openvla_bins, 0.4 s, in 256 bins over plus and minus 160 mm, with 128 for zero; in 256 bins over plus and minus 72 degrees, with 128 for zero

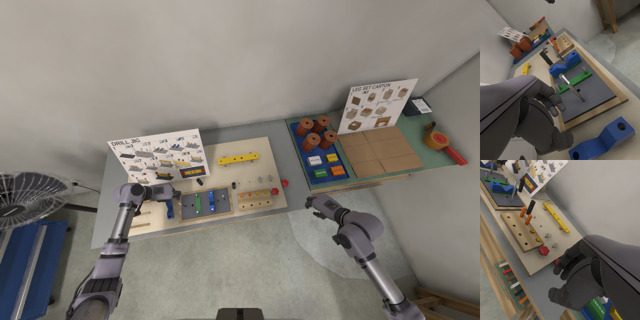R 320 221 712, 0 41 91, -57 -75 34, 22, tips 15 29 124, 22 66 126, 5 65 125, -11 40 66, -27 38 60. L -349 199 825, 0 41 91, -96 25 -12, 36, tips 15 -21 124, 23 -73 125, 5 -72 125, -11 -40 66, -27 -38 59. Base. Head 0 66. Camera 928, 0 -41 -91

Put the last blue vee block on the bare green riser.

128 128 128 128 128 128 57 128 128 128 128 128 128 128 128 128 128 128 128 128 128 128 105 142 128 128 127 126 96 128 128 128 128 128 128 128 128 128 128 128 128 128 128 128 128 128 128 128 128
